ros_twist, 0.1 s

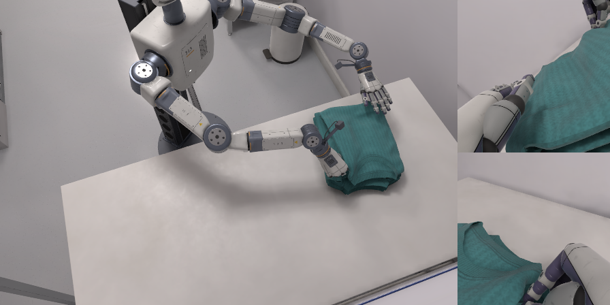R 809 -25 85, 25 43 -86, 87 -50 0, 0, tips 15 37 126, 17 49 125, 6 45 63, -10 43 56, -22 41 51. L 766 293 75, 35 -29 -89, -69 56 -45, 28, tips 55 -104 74, 27 -141 100, 4 -153 102, -18 -145 98, -40 -123 85. Base. Camera 810 -722 1333, -29 37 -89, 83 56 -4

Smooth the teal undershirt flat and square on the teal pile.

right_twist: {linear: {x: -0.012, y: -0.019, z: 0.024}, angular: {x: 0.00, y: 0.00, z: 0.00}}
right_gripper: {position: 0.000}
right_thumb: {thumb_x: 0.000, thumb_y: 0.000, thumb_z: 0.000}
right_index: {index_x: 0.000, index_y: 0.000, index_z: 0.000}
right_middle: {middle_x: 0.000, middle_y: 0.000, middle_z: 0.000}
right_ring: {ring_x: 0.000, ring_y: 0.000, ring_z: 0.000}
right_little: {little_x: 0.000, little_y: 0.000, little_z: 0.000}
left_twist: {linear: {x: 0.000, y: 0.000, z: 0.000}, angular: {x: 0.00, y: 0.00, z: 0.00}}
left_gripper: {position: 0.028}
left_thumb: {thumb_x: 0.000, thumb_y: 0.000, thumb_z: 0.000}
left_index: {index_x: 0.000, index_y: 0.000, index_z: 0.000}
left_middle: {middle_x: 0.000, middle_y: 0.000, middle_z: 0.000}
left_ring: {ring_x: 0.000, ring_y: 0.000, ring_z: 0.000}
left_little: {little_x: 0.000, little_y: 0.000, little_z: 0.000}
cmd_vel: {linear: {x: 0.000, y: 0.000}, angular: {z: 0.00}}
